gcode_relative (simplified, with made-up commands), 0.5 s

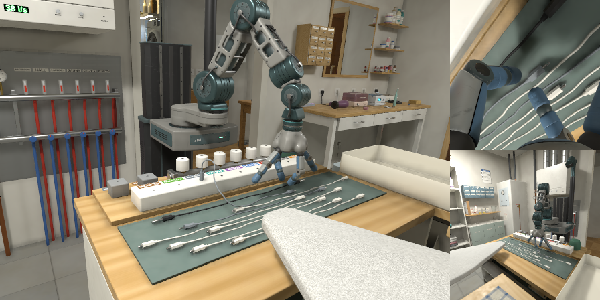R 520 120 836, -1 -1 -100, 100 -3 -1, 20, tips 0 -19 158, 124 0 138, 0 20 158, -124 0 138. Base. Camera 1155 -541 1180, -80 53 -28, 54 84 4

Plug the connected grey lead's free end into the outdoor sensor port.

G91 G1 X0.7 Y2.6 Z-6.6 A0.2 B-0.1 C1.7 S19.8
